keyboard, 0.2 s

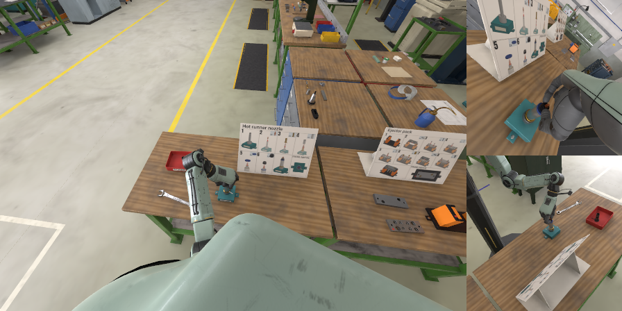R -34 804 444, 1 100 0, 100 -1 4, 5, tips 17 40 129, 26 73 130, 8 54 76, -14 51 68. Base. Head -62 52. Camera 926, 0 79 62, 100 0 0

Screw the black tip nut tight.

> x5 thumb 0 -2 2 index 0 2 2
